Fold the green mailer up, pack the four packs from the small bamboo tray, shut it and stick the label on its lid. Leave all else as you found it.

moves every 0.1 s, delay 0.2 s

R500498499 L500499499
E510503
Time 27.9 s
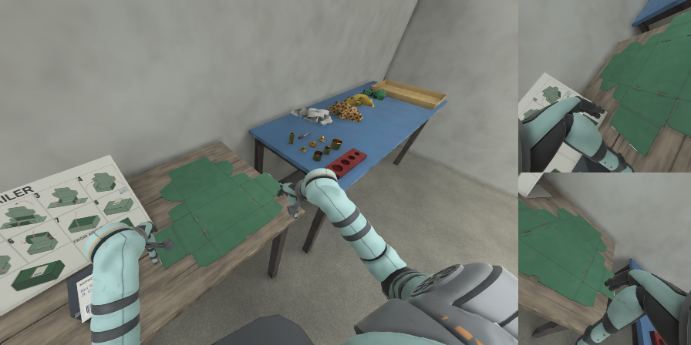C543 R526626348500600500458500591081t513490603i518589604m503590605e584616282 L428630313500600500542500409081t513510603i518411604m503410605e445624230 E475540

E535512
E564522
E584529
E583528
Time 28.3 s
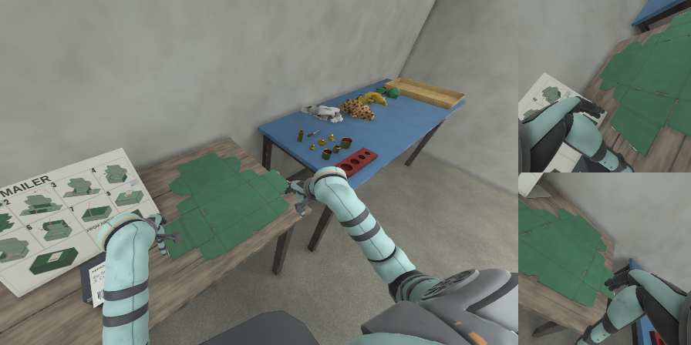C544 R536625346500600500466500594081t513490603i518589604m503590605e588615276 L435629319500600500534500406081t513510603i518411604m503410605e445624235 E480541

E560520
hold
L499498499
hold
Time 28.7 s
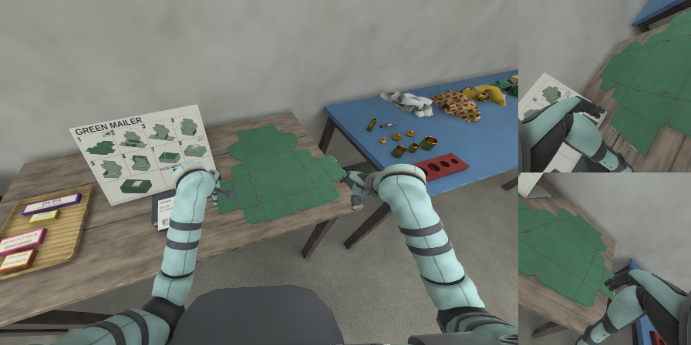C551 R571623329500600500497500600081t513490603i518589604m503590605e599613247 L468627336500600500503500400081t513510603i518411604m503410605e450621253 E498547

hold
L499499499
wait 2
B500496502
B499487507
B497475513
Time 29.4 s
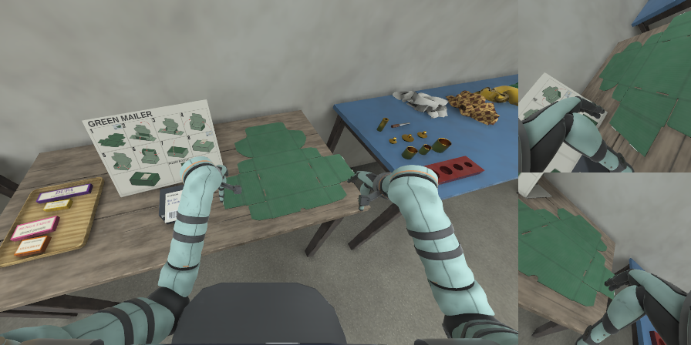C551 R574623328500600500500500600081t513490603i518589604m503590605e599613244 L470627337500600500500500400081t513510603i518411604m503410605e451621255 E500548

B497464519
B496454525
B496446529
B496441531
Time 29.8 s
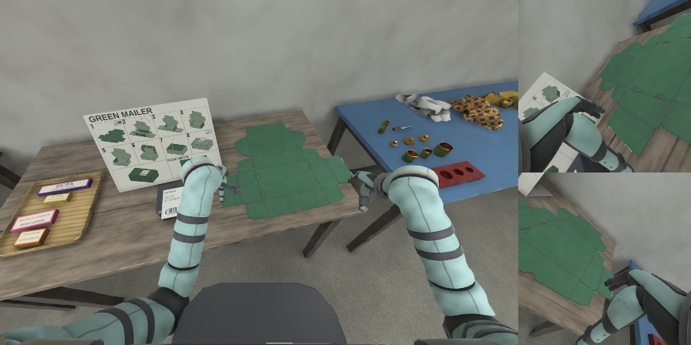C551 R575622328500600500500500600081t513490603i518589604m503590605e602613244 L471627337500600500500500400081t513510603i518411604m503410605e453621255 E500548

R499499500 B495438533
B495437534
B496439533
B496443530
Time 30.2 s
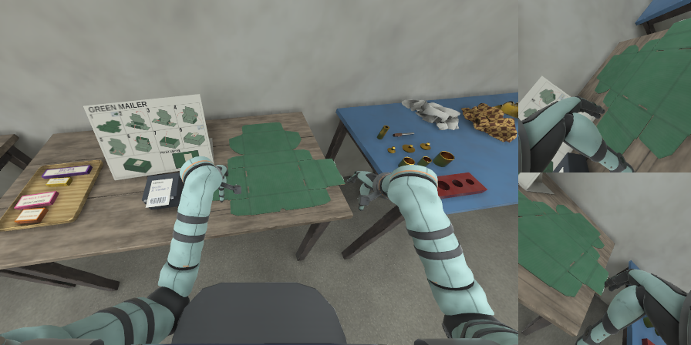C551 R574623328500600500500500600081t513490603i518589604m503590605e599613244 L470627337500600500500500400081t513510603i518411604m503410605e450621255 E500548

B496449527
B496456523
B497466518
B498478512
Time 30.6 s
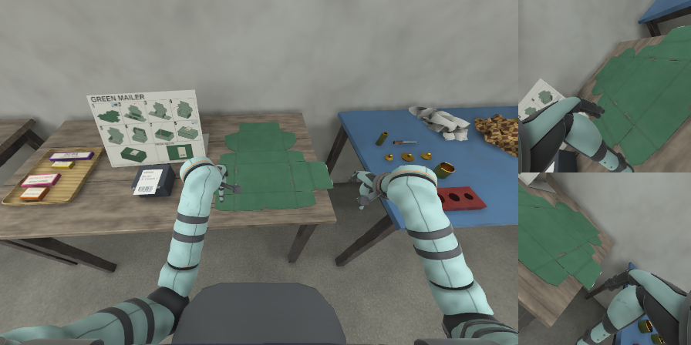C551 R573623328500600500500500600081t513490603i518589604m503590605e598613245 L470626337500600500500500400081t513510603i518411604m503410605e449621255 E500548

B499490506
hold
hold
hold
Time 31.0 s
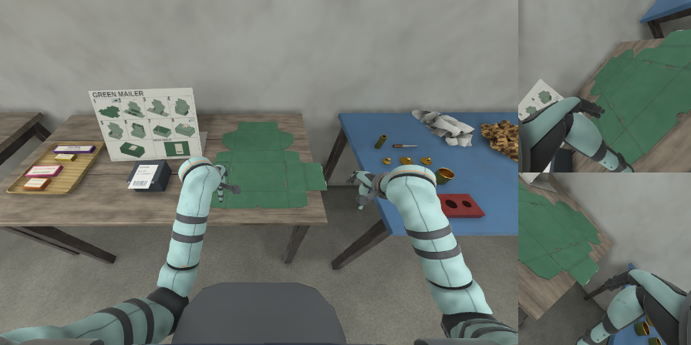C551 R572623328499600500500500600081t513490603i518589604m503590605e597613245 L469626337499600500500500400081t513510603i518411604m503410605e448621255 E500548

hold
hold
hold
hold
